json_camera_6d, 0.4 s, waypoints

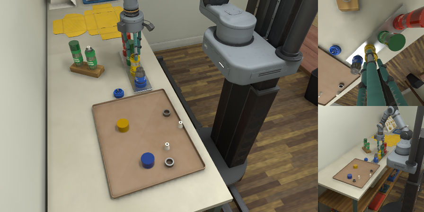R -116 -244 1143, -1 69 72, -31 -69 66, 39. Base. Camera 766, 0 -70 -71
{"arm": {"position": [-0.116, -0.244, 1.143], "rotation": [-0.951, 0.215, -0.222, -0.309, -0.689, 0.655], "gripper": 0.039}, "base": [0.000, 0.000, 0.000]}

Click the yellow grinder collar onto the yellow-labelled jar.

{"arm": {"position": [-0.116, -0.248, 1.139], "rotation": [-0.953, 0.216, -0.214, -0.304, -0.685, 0.662], "gripper": 0.030}, "base": [0.000, 0.000, 0.000]}
